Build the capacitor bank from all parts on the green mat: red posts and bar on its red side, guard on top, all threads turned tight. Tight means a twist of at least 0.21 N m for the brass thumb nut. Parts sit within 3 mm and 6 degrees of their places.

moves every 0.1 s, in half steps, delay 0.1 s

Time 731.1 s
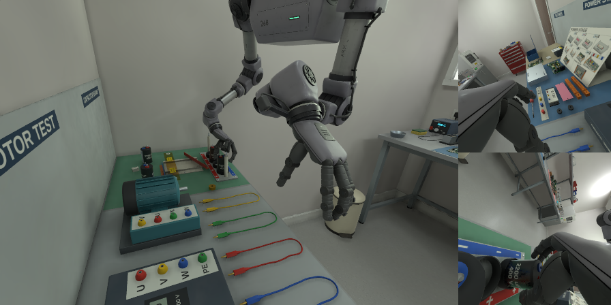C522 R496605482484582445595498469060t515509624i524584625m505585626r489541565l473538559e531513547 L537556334484598489448501585096t515512623i526395624m505394625r484394622l460398603e584532420

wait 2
R500498500
R501484506
R500470510
R487466507500512500500
R468470495500524500500
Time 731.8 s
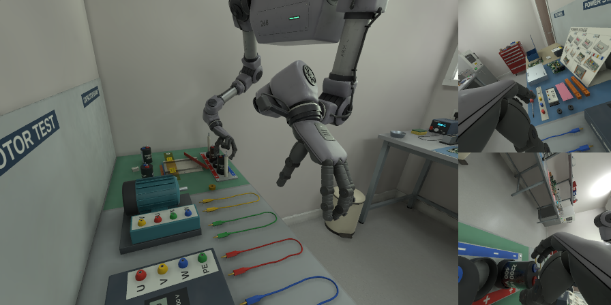C522 R495600483482582446594498465060t515509624i524584625m505585626r489540566l473538559e530510552 L537556334484598489448501585096t515512623i526395624m505394625r484394622l460398603e584532420

R443478484500532500500
R423486474500536500500
R409490467498538500500
R402492464498538502500
R400494464500538502500
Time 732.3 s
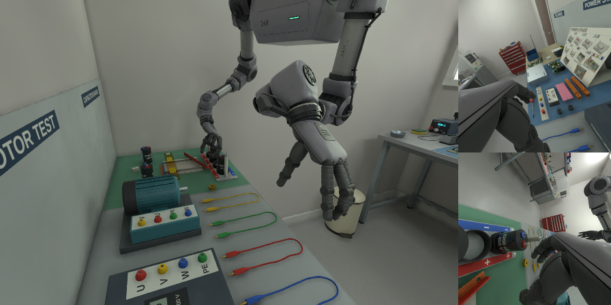C522 R471596475464582456575498434060t515509624i524585625m505585626r489540566l473538559e522511553 L537556334484598489448501585096t515512623i526395624m505394625r484394622l460398603e584532420

R397494461500538500500
R397496461500538500500
R398498463500536502500
R395500461500538502500
R395500459500538502500
